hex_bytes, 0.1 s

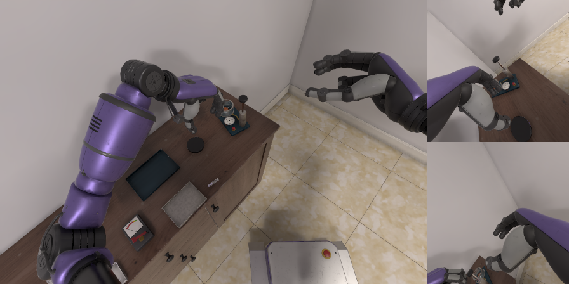R 277 463 482, -83 36 42, 45 -3 89, 81, tips 26 26 218, 41 130 219, 11 135 219, -17 70 116, -37 68 104. L -104 642 492, -3 100 -1, -72 -3 -70, 94, tips 27 -21 218, 41 -143 220, 11 -141 219, -18 -70 116, -37 -68 104. Camera 747, -9 85 51, 99 11 0

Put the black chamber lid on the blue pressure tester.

7C47C689D81A7B77FA9E08008298008008288008007CF80080080080080080080080186081080A8027AC70D80082280080D7DC800800800800800800800800800800
